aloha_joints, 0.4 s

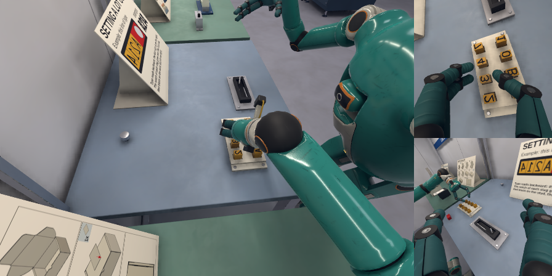R joints 45 53 32 124 -72 78 -93, 454 -217 230, 41 88 -23, 85 -46 -23, 126, tips 0 -75 146, 12 74 147, -12 74 147. L joints 57 81 -16 119 -74 67 -138, 479 187 70, 21 -63 -75, -96 0 -26, 31, tips 0 25 146, 12 -24 147, -12 -24 147. Torso joints 381. Base. Camera 514 565 495, 9 -63 -77, -99 -14 0
[0.999, 1.416, -0.279, 2.075, -1.291, 1.161, -2.410, 0.25, 0.000, 0.025, 0.146, 0.012, -0.024, 0.147, -0.012, -0.024, 0.147, 0.783, 0.928, 0.556, 2.156, -1.264, 1.355, -1.621, 1.00, 0.000, -0.075, 0.146, 0.012, 0.074, 0.147, -0.012, 0.074, 0.147, 0.381, 0.000, 0.000, 0.000]

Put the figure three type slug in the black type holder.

[0.949, 1.392, -0.300, 2.073, -1.336, 1.122, -2.441, 0.25, 0.000, 0.025, 0.146, 0.012, -0.023, 0.147, -0.012, -0.023, 0.147, 0.783, 0.928, 0.556, 2.156, -1.264, 1.355, -1.621, 1.00, 0.000, -0.075, 0.146, 0.012, 0.074, 0.147, -0.012, 0.074, 0.147, 0.381, 0.000, 0.000, 0.000]
